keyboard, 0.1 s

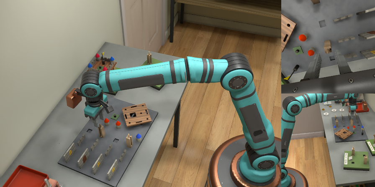R -230 1096 922, 0 100 0, -46 0 -89, 35. Camera 1214, -3 71 70, 100 4 0

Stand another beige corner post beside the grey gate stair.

> f9
